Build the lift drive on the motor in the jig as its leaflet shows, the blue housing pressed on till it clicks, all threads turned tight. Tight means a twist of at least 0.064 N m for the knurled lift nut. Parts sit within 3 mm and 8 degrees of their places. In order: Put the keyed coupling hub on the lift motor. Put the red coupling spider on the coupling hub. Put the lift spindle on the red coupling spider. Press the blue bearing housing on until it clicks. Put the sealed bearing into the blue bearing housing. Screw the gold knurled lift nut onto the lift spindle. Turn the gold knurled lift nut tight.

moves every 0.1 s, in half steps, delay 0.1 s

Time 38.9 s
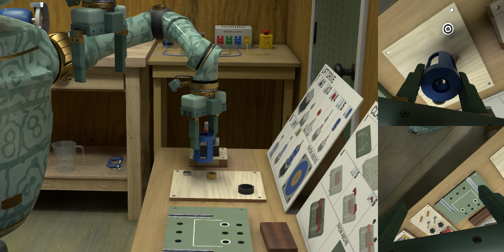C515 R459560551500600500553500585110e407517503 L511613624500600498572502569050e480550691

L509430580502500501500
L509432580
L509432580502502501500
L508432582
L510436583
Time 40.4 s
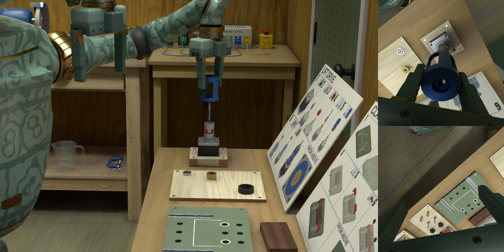C515 R459560551500600500553500585110e407517503 L515592665500600498573501569050e464567707

L499558504
L500544500
L498526499
L498512499
hold
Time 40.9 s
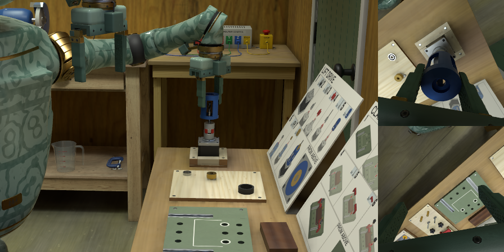C515 R459560551500600500553500585110e407517503 L516602665500600498573501569050e462571708

hold
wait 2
L496500499
L497504498500502500500
L498508499
L500510500
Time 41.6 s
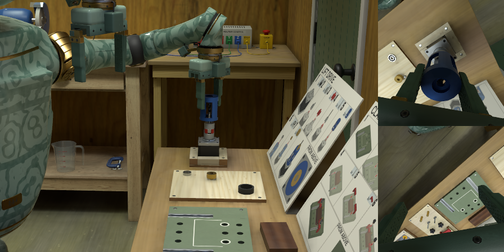C515 R459560551500600500553500585110e407517503 L515603665500600498573501568050e462572708

L499510502
L497510501
L497510501
L498510499
L500510500
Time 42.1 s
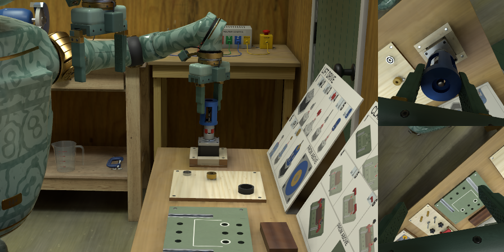C515 R459560551500600500553500585110e407517503 L515607665500600498573501568050e461573709

L500508500
L499508502
L497510501
L498510499
L500510500
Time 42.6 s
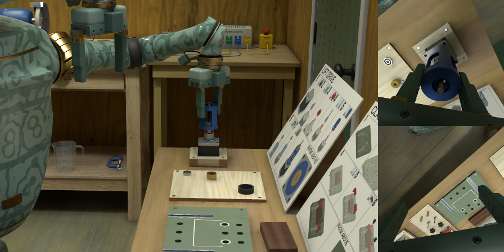C515 R459560551500600500553500585110e407517503 L515609665500600498573501568050e460574709

L500508500
L497510501
L497510501
L500510500
L500508500
